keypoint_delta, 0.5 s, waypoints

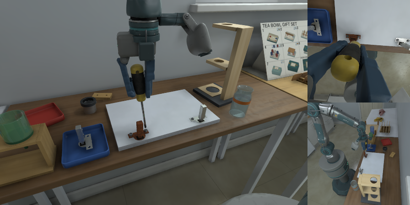R -21 215 395, 0 100 1, 99 0 17, 26. Base. Camera 378, 0 53 85, 100 -1 0

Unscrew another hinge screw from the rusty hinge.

R495500501524499537478499459 B500500500
